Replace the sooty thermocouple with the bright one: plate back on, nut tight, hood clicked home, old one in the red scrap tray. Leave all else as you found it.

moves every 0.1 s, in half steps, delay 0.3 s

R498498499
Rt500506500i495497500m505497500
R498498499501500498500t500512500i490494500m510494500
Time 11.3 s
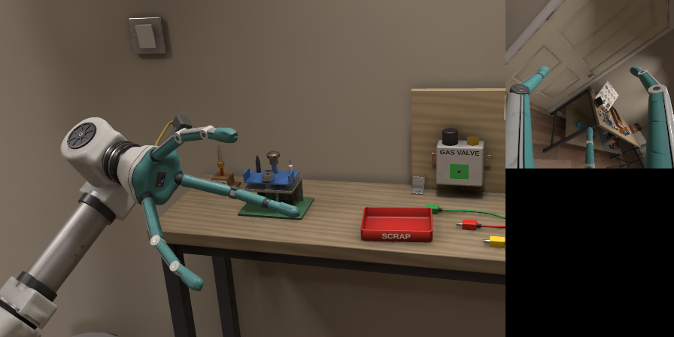C522 R489581417572507431438460432175t500404700i583548700m417548700e388629415

Rt500512500i490494500m510494500
R496498501500500500500t500511500i491495500m509495500
Rt500511500i490495500m510495500
Rt500511500i491495500m509495500
Rt500511500i491495500m509495500
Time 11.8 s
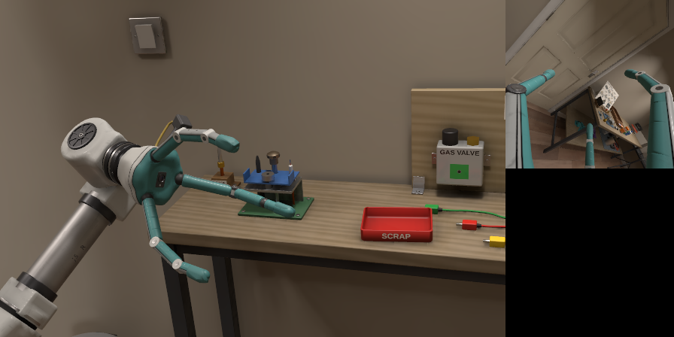C522 R489581417572507431438461432151t500419700i571541700m429541700e388629415

Rt500511500i491494500m509494500
Rt500511500i491494500m509494500
Rt500511500i490494500m510494500
Rt500511500i490495500m510495500
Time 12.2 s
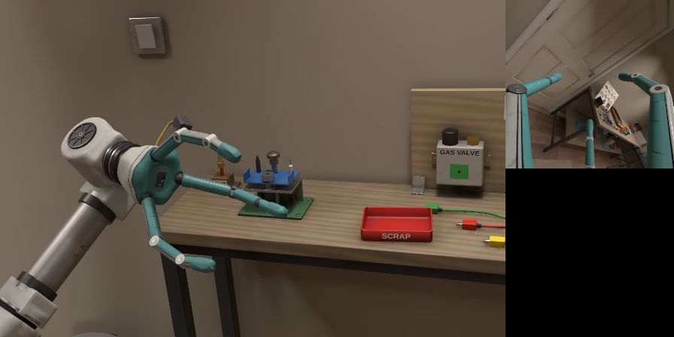C522 R489581418572507431439460432122t500434700i559534700m441534700e388629415

Rt500511500i490495500m510495500
R495496497t500512500i490494500m510494500
R493494498t500512500i490494500m510494500
Rt500512500i490494500m510494500
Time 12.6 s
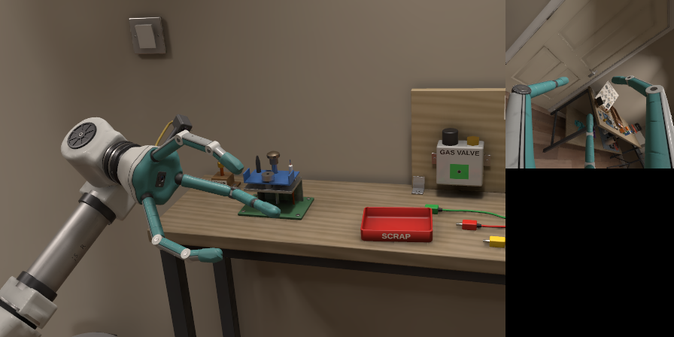C522 R489581418572507431439460432093t500449700i546527700m454527700e388629415

Rt500512500i489494500m511494500
Rt500512500i489494500m511494500
Rt500511500i489494500m511494500
Rt500506500i495497500m505497500
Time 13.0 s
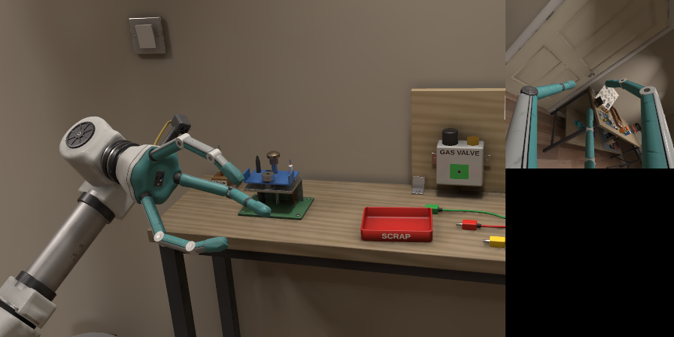C522 R488580417572507431439460432062t500465700i533519700m467519700e388629415

Rt500503500i495497500m505497500
Rt500507498i491495498m509495498e520504488
Rt500501500i498499500m502499500e532506479
hold
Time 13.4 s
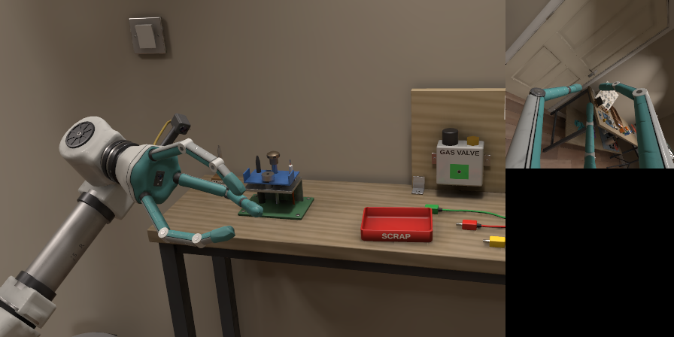C522 R488580417572507431439460432041t500475700i524514700m476514700e388629415

Ri503501501m497501501
Ri501500500m499500500
hold
hold
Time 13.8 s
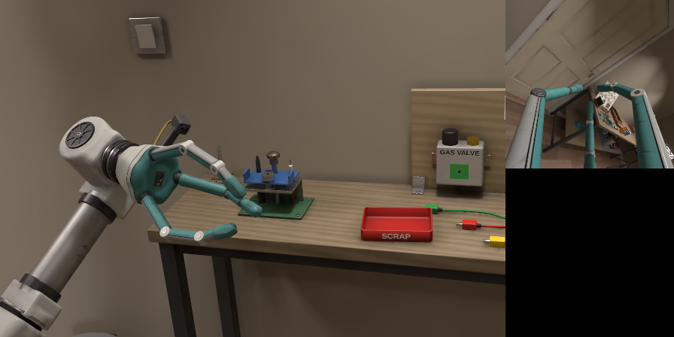C522 R489580417572507431439460432036t500476700i521512700m479512700e392630413

hold
B505500500
B518500500
B534500500
B548500500
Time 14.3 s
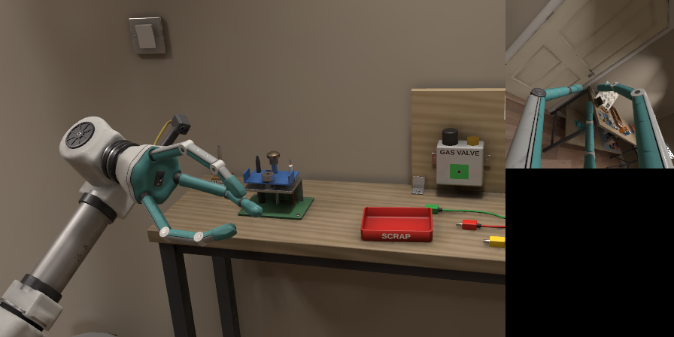C522 R489580417572507431439460432036t500476700i521512700m479512700e392630413

B556500500
B560500500
B559500500
B552500500
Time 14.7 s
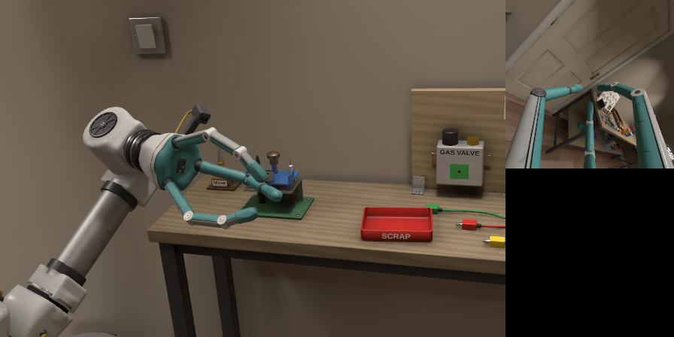C522 R498580432572507431439460432036t500476700i521512700m479512700e401630427

B540500500
B524500500
hold
hold
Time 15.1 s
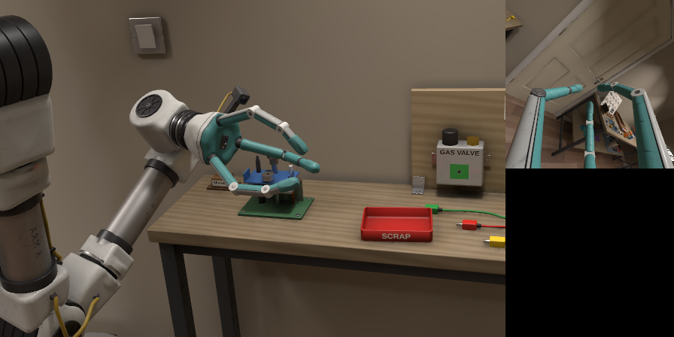C522 R511580450572507431439460432036t500476700i521512700m479512700e413630445

hold
hold
hold
hold
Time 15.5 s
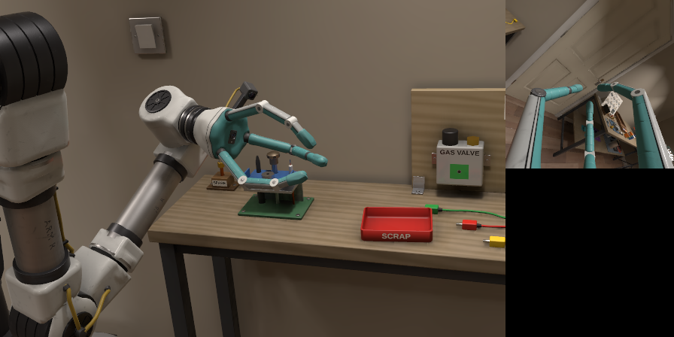C522 R511580451572507431438460432036t500476700i521512700m479512700e415630447

hold
hold
R499498502
R500500506499496502500
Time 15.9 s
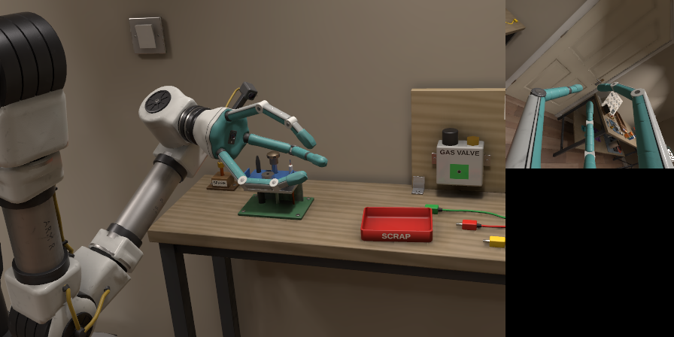C522 R511580451572507431439460432036t500476700i521512700m479512700e415630447

R501500512500494506500e505500503
R503502520499490511500e508500506
R508502529499486513500e513500509
R511504539496482516500e515500510
R513504548495478520500e516500512
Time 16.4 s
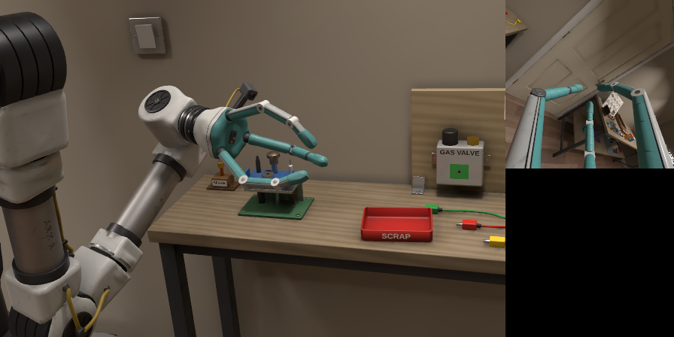C522 R512581453573509433441458431036t500476700i521512700m479512700e415630447

R513504556494474522500e519498516
R514504567492468525500e521498517
R513504577490464525500e522498519
R512504588488458526500e524498520
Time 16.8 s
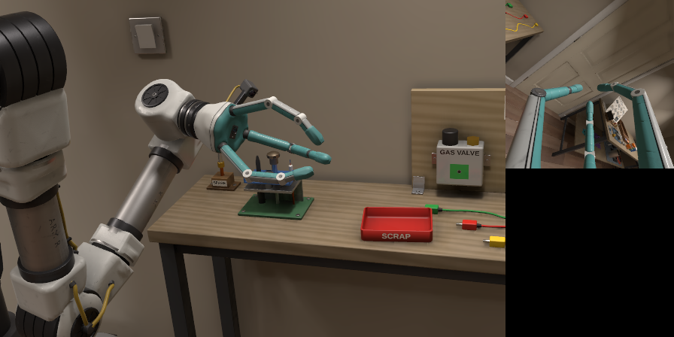C522 R515582460579515441454451426036t500476700i521512700m479512700e417630449

R508502599485452527500e527496522
R504500613481446528500e530496525
R498496623476440527500e532494526
R491492635472434526500e533494528
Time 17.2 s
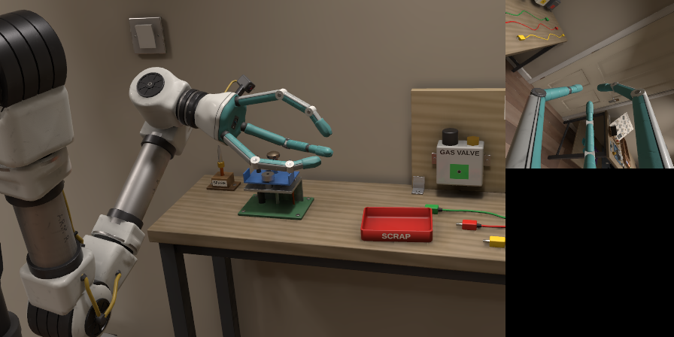C522 R518584475587524457477442422036t500476700i521512700m479512700e421630453

R482488646467428522500e535492530
R470484655462422519500e538492531
R457482663458418512500e539490531
R443478669454412506500e540488533
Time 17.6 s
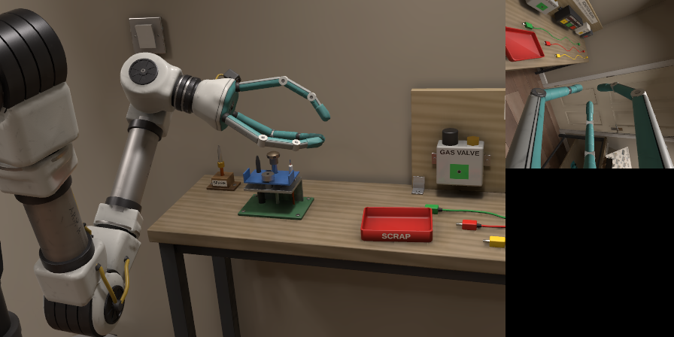C522 R518584497593533484512430430036t500476700i521512700m479512700e426629457

R425476672450406499500e542488532
R406472673446400492500e544486533
R385472672442396485500e545484535
R365472667439392475500e547480535
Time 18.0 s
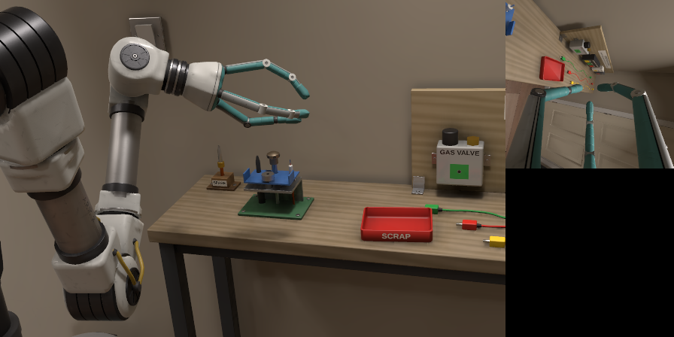C522 R510582526591538517542418462036t500476700i521512700m479512700e432627463

R349474660436388464500e551480534
R335476647436384449500e559478527
R344474626439388430500
R390466592452410416500
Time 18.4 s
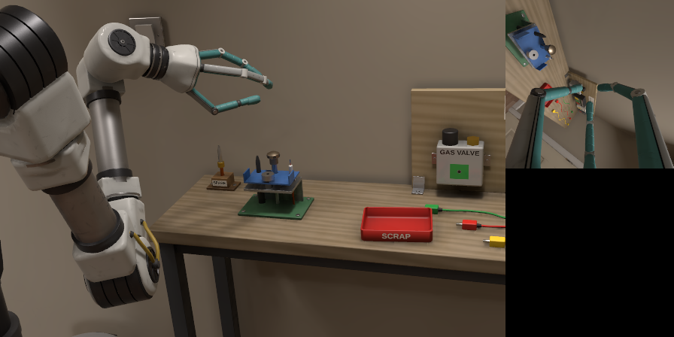C522 R490578555575540553538409515036t500476700i521512700m479512700e439624469

R460454550471440410500
R521444515493468413500e641472432
R552434492504484416500e644466413
R555430483510488416500e642458403
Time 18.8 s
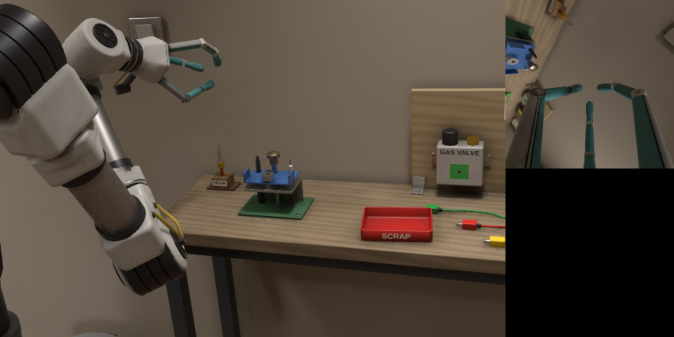C522 R470572573556532576484414549036t500476700i521512700m479512700e453620469

R546428477510488416500e634448399
R531434477506486415500e629438394
R516442475502484415500e622428392
R503454474497482414500e615418390
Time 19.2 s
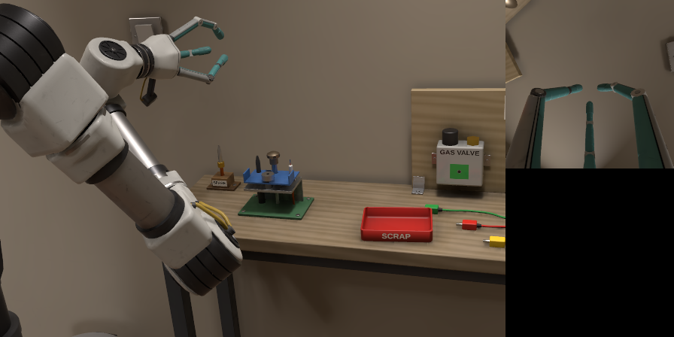C522 R479560572558504581443430544036t500476700i521512700m479512700e474615456

R493470473493480413500e606408386
R484484471489480414500e599400384
R477496469485476413500e588390383
R465502470485470415500e578384383
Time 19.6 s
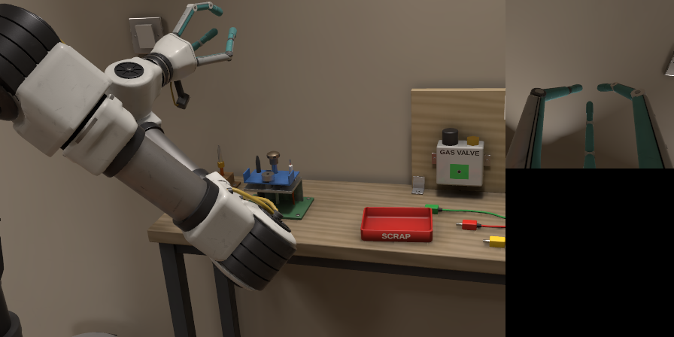C522 R480551569547479586415464537036t500476700i521512700m479512700e493603440

R453504473484460419500e565384387
R443506480485452429500e550392401
R440516485479448439500e535404416
R443532489473448447500e527414431
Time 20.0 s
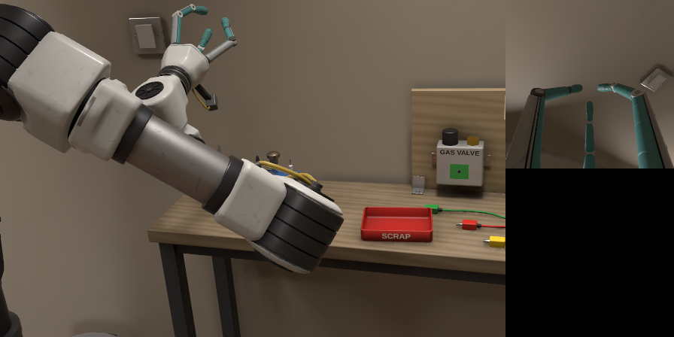C522 R474550565521469593404509525036t500476700i521512700m479512700e505587423

R451550488463452456500e522424442
R456558489457456470500e518434460
R457554493453460486500
R454540500452468505500e514466505
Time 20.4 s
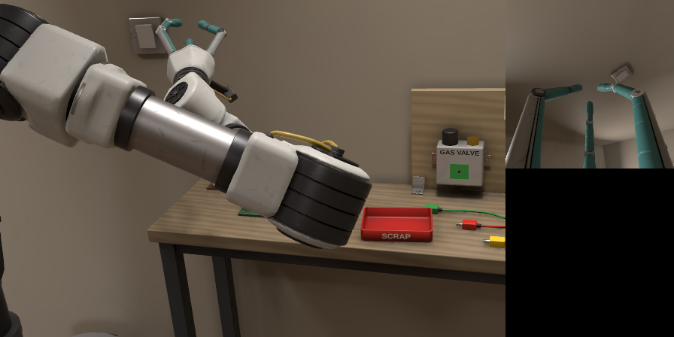C522 R464555562487480597408540496036t500476700i521512700m479512700e510573412

R450526505453476517500e515480523
R453514511454484523500
R462512512455492527500
R473508514455500527500
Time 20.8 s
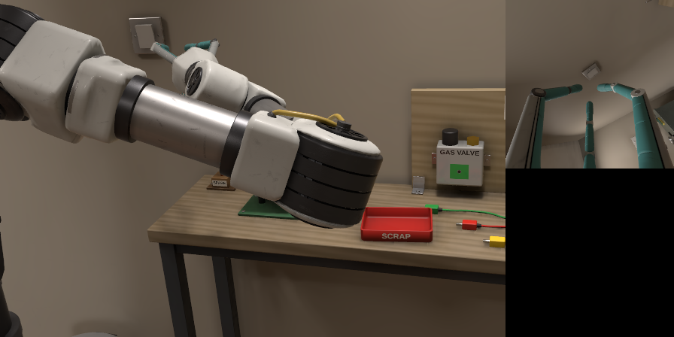C522 R457564561468504595413538469036t500476700i521512700m479512700e513566411

R485508512457506526500
R497506513459514524500
R508506514463518523500
R518504514464524520500e510482530
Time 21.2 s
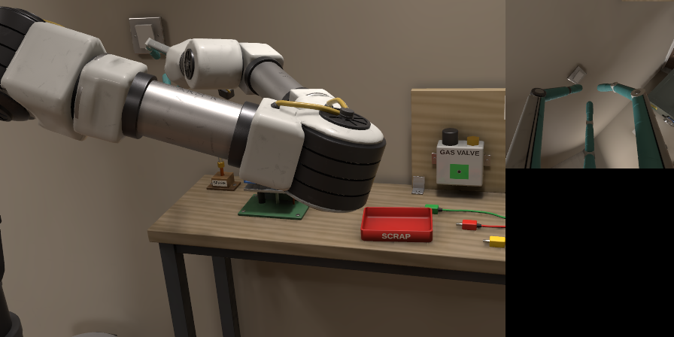C522 R453567563464521591410517460036t500476700i521512700m479512700e515566418

R528504513466528520500e510478528
R536504511467532517500e511474526
R545510506468536513500e512472522
R555518497469538507500e511466518
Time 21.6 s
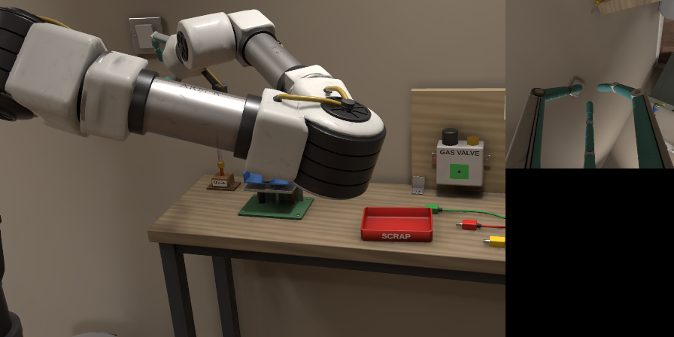C522 R456570565470535589405498469036t500476700i521512700m479512700e516564424

R565530488468540498500e511460511
R570540477467538492500e511456503
R572548468467534486500e511454495
R572548462471528483500e508454485
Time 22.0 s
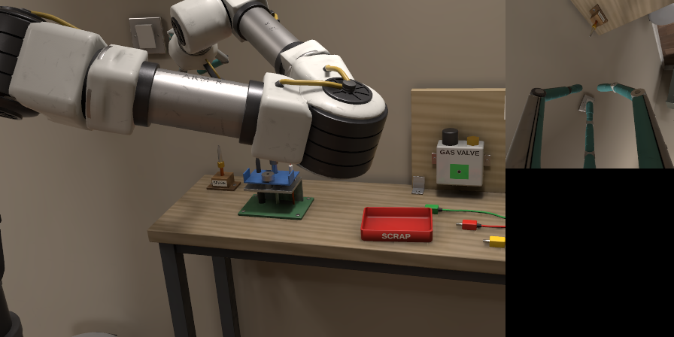C522 R465573565485549586401489489036t500476700i521512700m479512700e518559428

R567546457472524483500e507460479
R563540456474522482500e507462479
R559534457477520484500e504466482
R553528461479518485500e504470482
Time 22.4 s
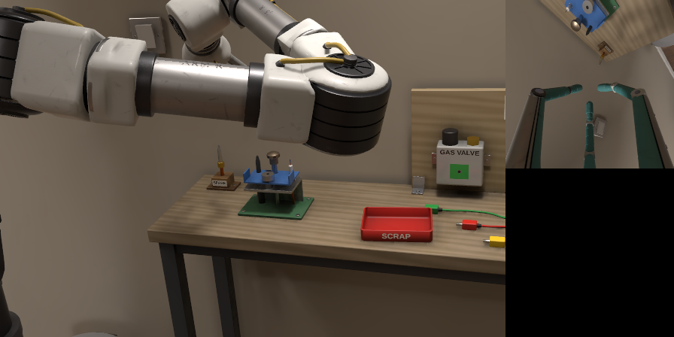C522 R478582560503562578400497507036t500476700i521512700m479512700e519553428

R546524465482516488500e503476481
R539518467487514489500e500480484
R530512473489512491500e501482487
R521508480492510492500
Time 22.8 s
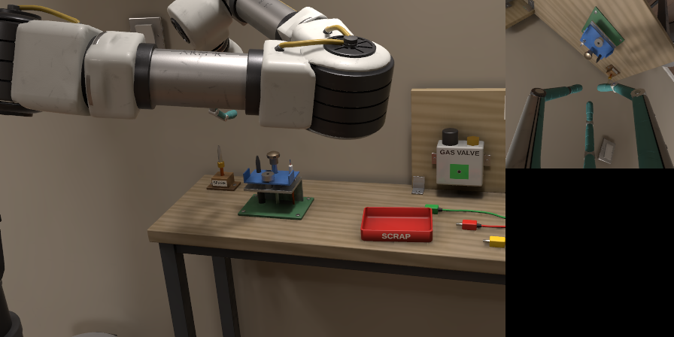C522 R488588553516570569402506517036t500476700i521512700m479512700e520548426

R513504486
R506502492
hold
hold
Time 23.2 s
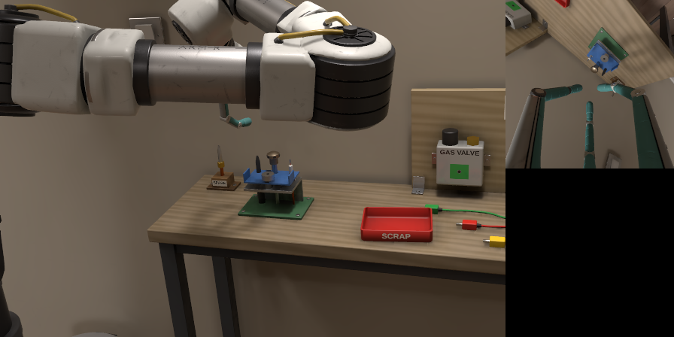C522 R494590549523573565403511522036t500476700i521512700m479512700e520546425

hold
R498500501498502501500
R499506511489510507500
R502514522481520515500
R505522534475528521500
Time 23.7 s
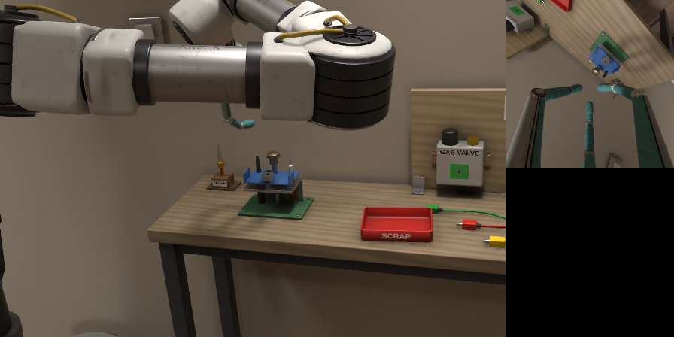C522 R494591548524573564403512523036t500476700i521512700m479512700e520546425

R509526539471534524500
R508526537469534525500
R508526537469534525500
R510526537471534524500
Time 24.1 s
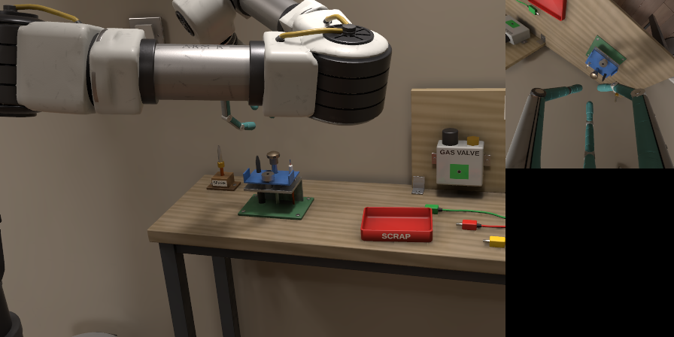C522 R496594551524582552406506534036t500476700i521512700m479512700e520547437

R510528537471534524500
R510528537471534524500
R510528537469534525500
R512528536469534525500
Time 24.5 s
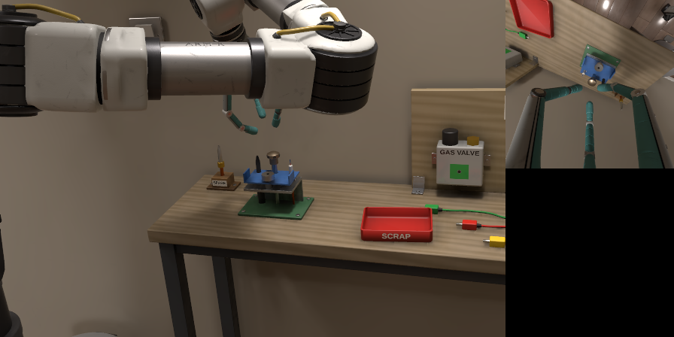C522 R497600556520592534414500550036t500476700i521512700m479512700e519549452

R512530536471534524500
R512538536471534522500
R511550534473532522500
R509562526478526518500
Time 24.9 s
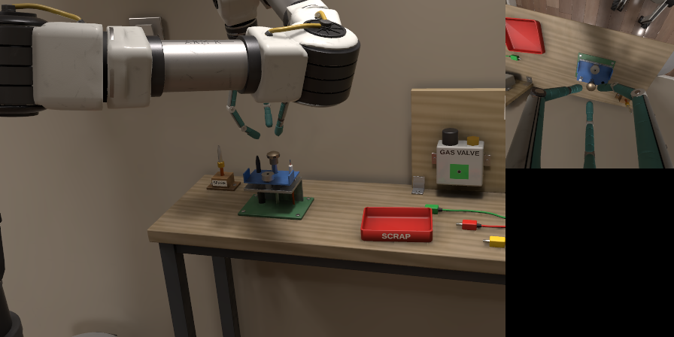C522 R499605561510598515425498566036t500476700i521512700m479512700e515550466

R505568517485518512500
R502566508
R499556502
R498538499
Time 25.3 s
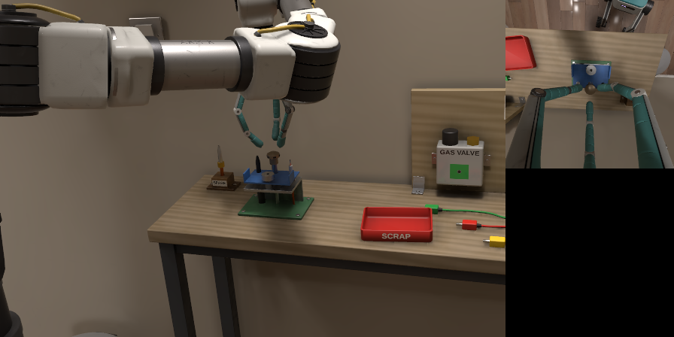C522 R500614565501600500436500577036t500476700i521512700m479512700e510553476

R498520499
hold
hold
hold
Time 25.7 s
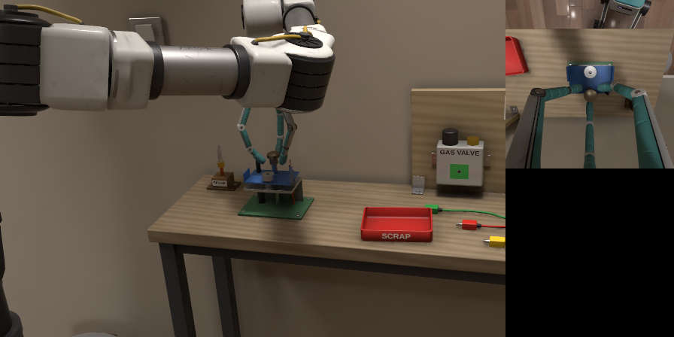C522 R500622565500600499437500578036t500476700i521512700m479512700e509556477

hold
R496496499500502500500t500506500i495498500m505498500
hold
Rt500506500i496498500m504498500
Rt500506500i496497500m504497500
